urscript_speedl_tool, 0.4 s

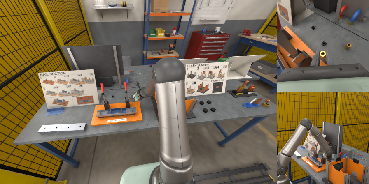R -59 585 595, -61 66 43, 58 1 81, 17. Base. Camera 659, 0 67 74, 100 0 0

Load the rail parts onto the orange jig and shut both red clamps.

speedl(in_tool([0.027, -0.013, -0.167, -0.41, -0.23, 0.41]), a=5)
rq_move(233)
set_base([0.000, 0.000, 0.000])
